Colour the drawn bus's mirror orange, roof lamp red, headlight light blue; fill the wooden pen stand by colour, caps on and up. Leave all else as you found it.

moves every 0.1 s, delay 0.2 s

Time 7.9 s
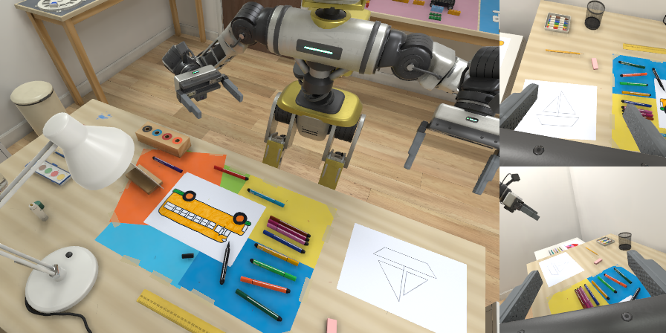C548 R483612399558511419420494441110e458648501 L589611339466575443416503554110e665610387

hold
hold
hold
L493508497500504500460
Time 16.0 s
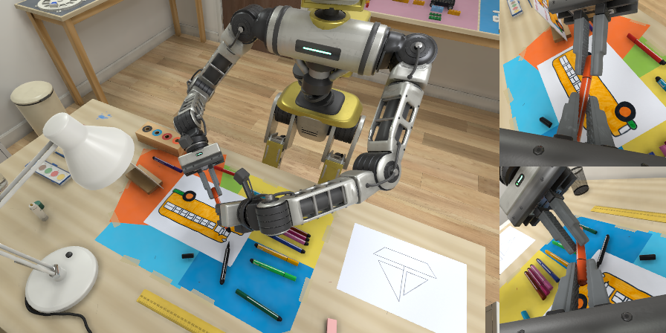C548 R479659366537545419407515466011e458655480 L482660358446566552584538540011e574632364

R496499508 L507503485498498499500
R498499506 L503501494
R498499505 L501501496501501500500
R499499504 L501501497
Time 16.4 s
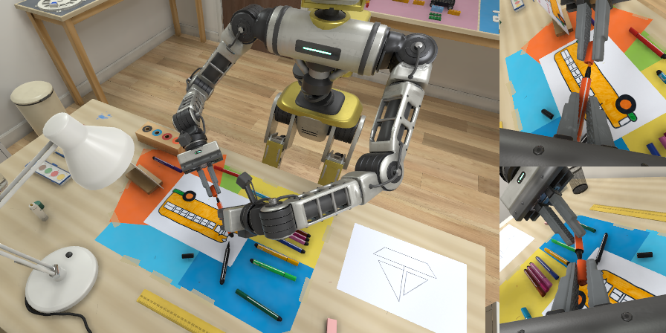C548 R478659368537546419407514466011e457654482 L484661354445567550583538540011e575632363

R500500502499500499500 L500500498501501501500
R500500501
hold
hold
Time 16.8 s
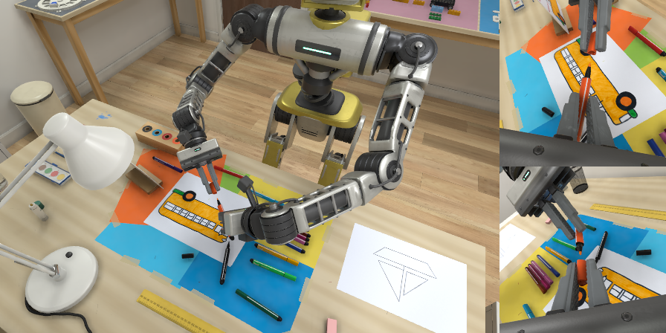C548 R477659370537545419407515466011e457654484 L484661353445566552583538540011e575631363

R498503501502501501500 L499502501495502498500
R495507502504502502500 L498505501488504497500
R491513503506503504500 L497508502478507495500
R488518503508504505500 L497511502471510493500
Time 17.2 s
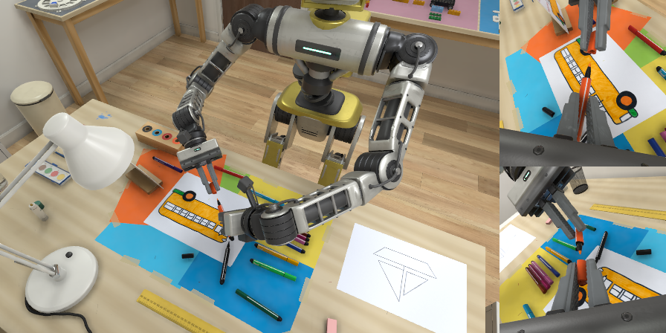C548 R477660370536547420407515467011e457653484 L484662353448569549585538536011e574630363

R487520504509505506500 L496512503467511493500
R486521505509505506500 L496511502466512493500
R486521505509504506500 L496510502465512492500e491494501
R486521505509504506500 L495508501465511492500
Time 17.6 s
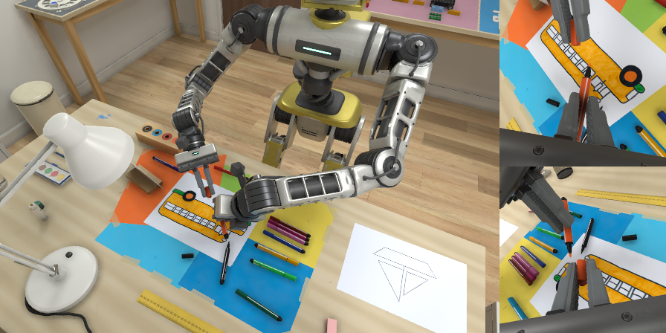C548 R472667372527559424404511474011e456653484 L482666354460589521592540506011e573627362

R486521505510505507500 L494508501466511492500
R487520505510505507500 L494507501466511492500
R488521505509505506500 L494508501467511493500
R488522505507504505500 L495508501471510494500
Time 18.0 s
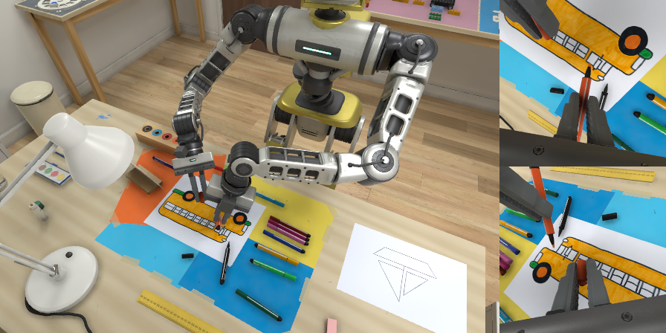C548 R465677374515572433402504483011e455652482 L480670355472592473593519469011e567624363

R492523504505503503500 L497511500480507495500
R496524502504502502500 L498514498488504497500e492497504
R498522501 L499514498495502499500e496497501
R500517501501500500500 L500510498
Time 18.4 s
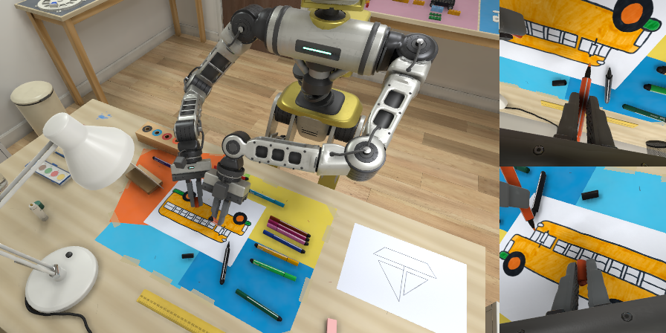C548 R462686376508578438401501488011e457654481 L478674355473582449590502456011e562622366

R501511502 L500505500500500500500
R501507502502500500500
L500501500
hold
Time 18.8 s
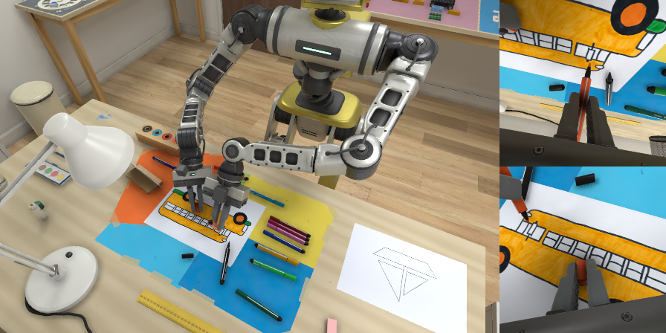C548 R461691376507578438401500488011e458654481 L478678355473580446589500455011e562622366

hold
hold
L500502503
L500503505
L500505507
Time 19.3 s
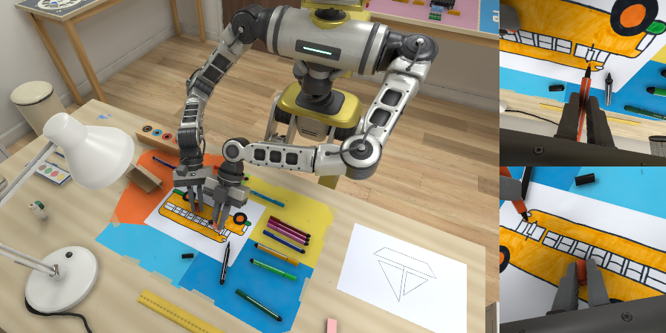C548 R461691376507579439401500488011e458654481 L478678355473580447589500455011e562623366

L500505506e498498501
L500504503e497493499
L500503500e498494499
Le499497499
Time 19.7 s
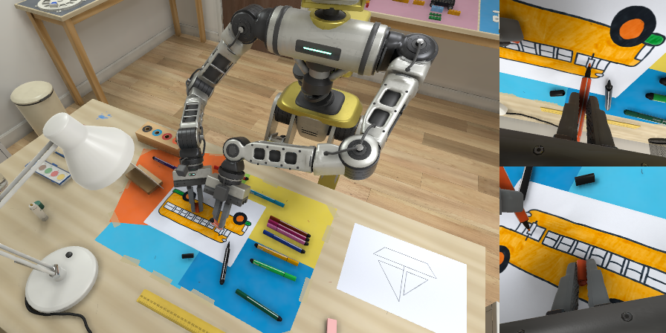C548 R461691376507579439401500488011e458654481 L478680357473580446589500455011e561622366

hold
hold
hold
L500501501
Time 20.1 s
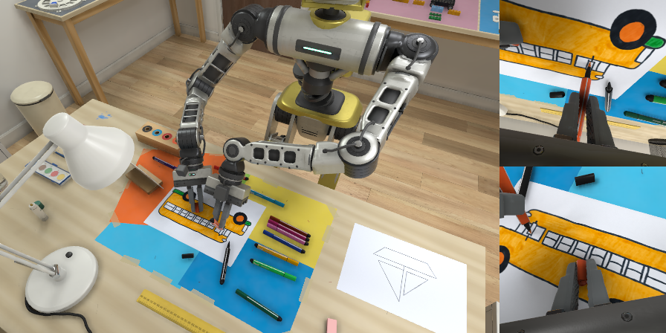C548 R461691376507579439401500488011e458654481 L478680357473580446589500455011e561621366

hold
L498501498
L496501493
L495501491
L495501491
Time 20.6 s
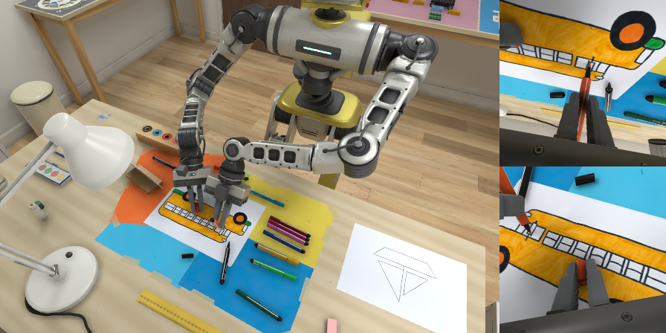C548 R461691376507579439401500488011e458654481 L478680356473580446589500455011e560621366

hold
hold
L502501503
L504501506
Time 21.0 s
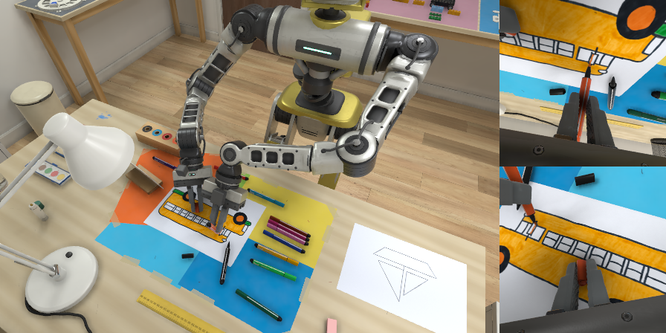C548 R461691376507579439401500488011e458654481 L477680354473580446589500455011e560621367

L505501508
L504501508
L503501505
L501501500
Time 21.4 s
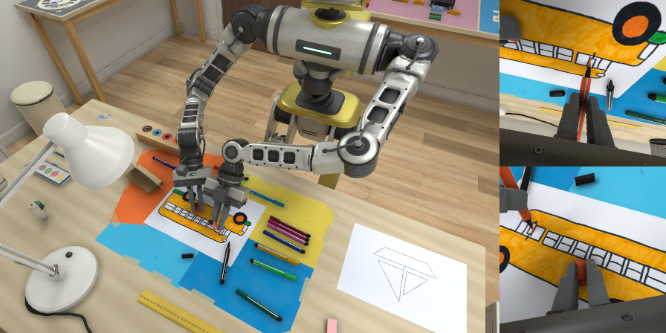C548 R461691376507579439401500488011e458654481 L478680357473580447589500455011e561621366

L499501495
L496501492
L495501491
L495501492
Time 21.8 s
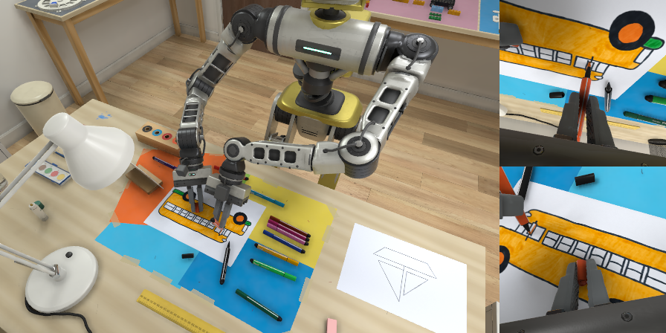C548 R461691376507579439401500488011e458654481 L478680356473580446589500455011e561621366

L497501494
L499501498
L502501503
L504501507
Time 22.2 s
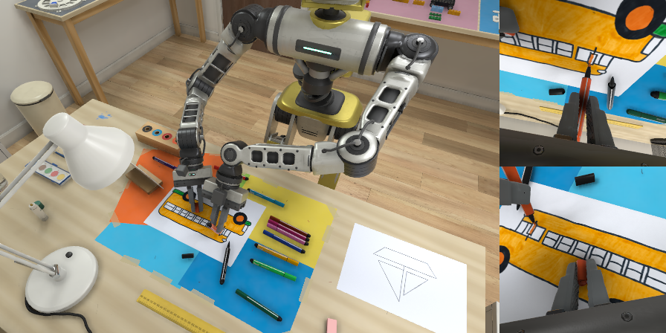C548 R461691376507579439401500488011e458654481 L477680354473580447589500455011e560620366

L505501508
L505501508
L503501505
L501501501
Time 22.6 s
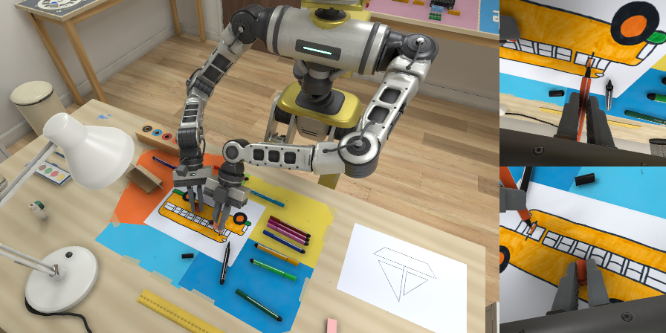C548 R461691376507579439401500488011e458654481 L479680357473580446589500455011e561621366

L498501496
L496501492
L495501490
L495501491
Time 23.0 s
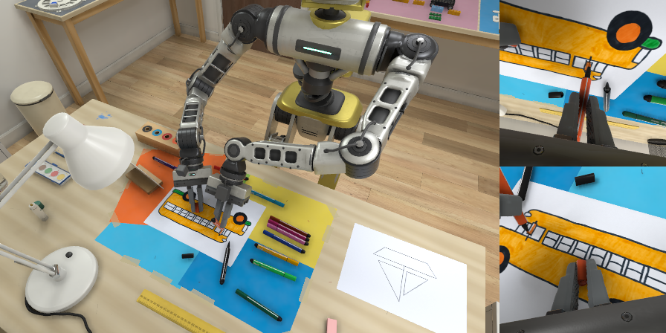C548 R461691376507579439401500488011e458654481 L479680356473580446589500455011e561620366

L497501494
hold
L502501503
L505501507
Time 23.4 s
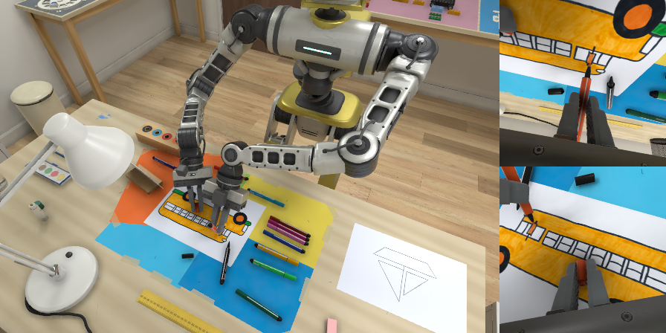C548 R461691376507579439401500488011e458654481 L477680354473580447589500455011e560620366

L506501509
L504501508
L502500505
L500498501
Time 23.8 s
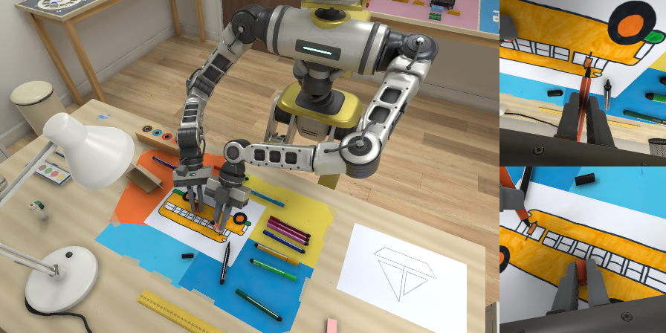C548 R461691376507579439401500488011e458654481 L479680357473580446589500455011e562620365

L496495497
L493492494
L495494495
hold
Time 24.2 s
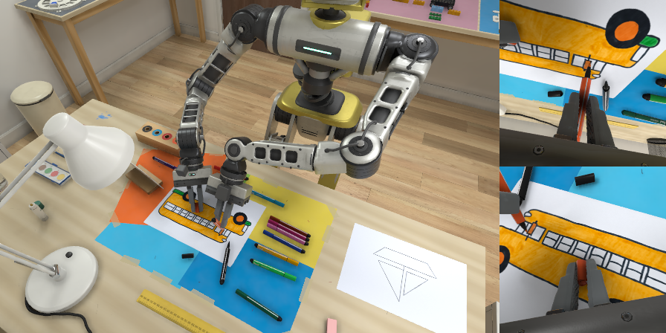C548 R461691376507579439401500488011e458654481 L479679357473580447589500455011e561619365

hold
hold
R501505502501499499500 L499499500
R501501501 L499496500e501501500
R501491501500500499500 L499492501501500500500
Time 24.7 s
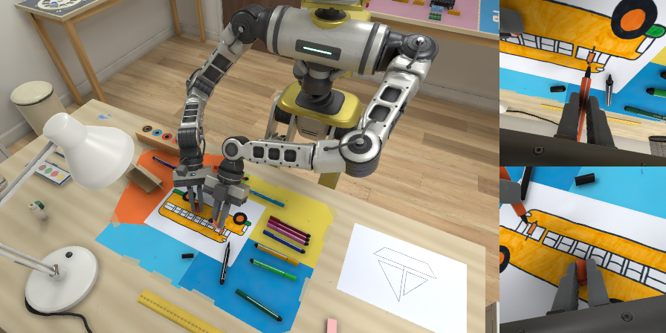C548 R461691376507579439401500488011e457654481 L478678356473580447589500455011e561619365

R501481502 L500490502504499501500
R501476507498499498500 L500491507511496502500
R502477512497498495500 L500495513520493503500
R503480518497498493500e496492521 L499498520528491504500
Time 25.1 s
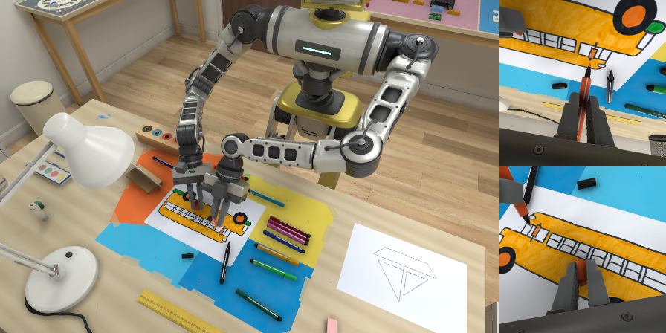C548 R462686377508578438401501487011e455652483 L478674356473582450590503456011e562618364

R504482521496498493500e498491526 L498500523533490505500
R505484522496498492500e497488528 L497500524535489506500
R505485522496498491500 L497499525535489506500
R504485522496498492500 L497498525535489506500
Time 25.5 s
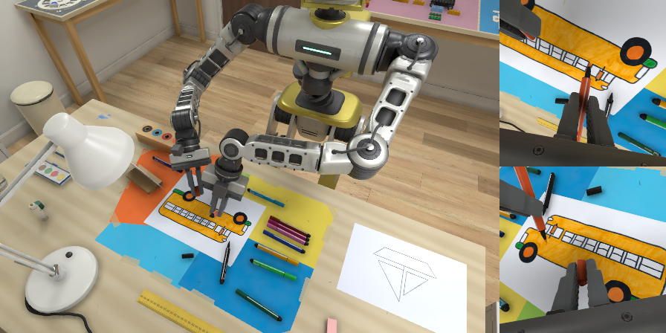C548 R463676386519573434402511484011e454648493 L477673366471595491594526479011e565622364

R505485522495498492500 L497497525535489506500
R505485522495498492500 L496496525535489506500
R504484522496498492500 L496495524535489506500
R504485520496498492500 L496494522533489506500
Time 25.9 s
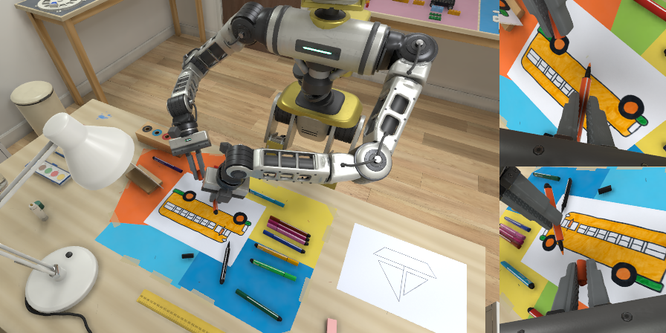C548 R465671394528566431404521481011e454641506 L476672376463588529593536508011e569630366

R504487518496498493500 L496494521530490505500e507525515
R504491513497498495500 L496494519523493503500
R503495507499499497500 L496495516514496502500
R501498502 L497496509506498501500
